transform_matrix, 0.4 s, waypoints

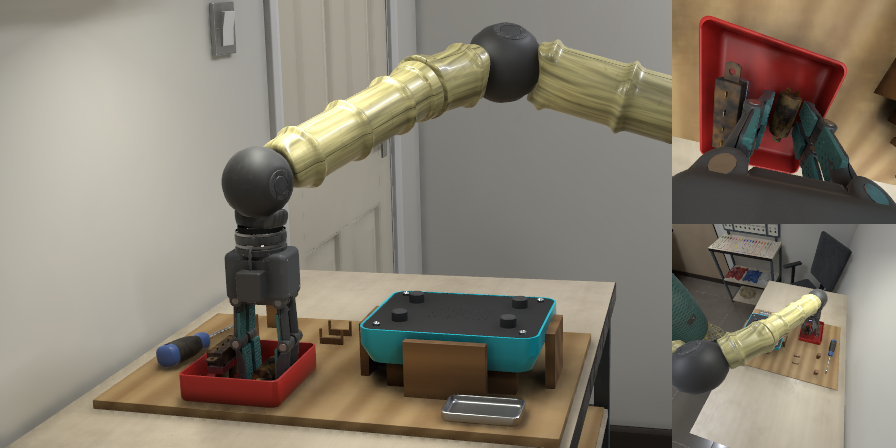R 821 123 891, 0 0 -100, -100 6 0, 36. Base. Camera 394 1362 1339, 25 -95 -20, -97 -25 -4
matrix: -0.058 -0.998 -0.001 0.821 -0.998 0.058 -0.001 0.123 0.001 0.001 -1.000 0.891; gripper: 0.036
base: 0.000 0.000 0.000

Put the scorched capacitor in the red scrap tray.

matrix: -0.058 -0.998 -0.001 0.821 -0.998 0.058 0.001 0.123 0.000 0.001 -1.000 0.908
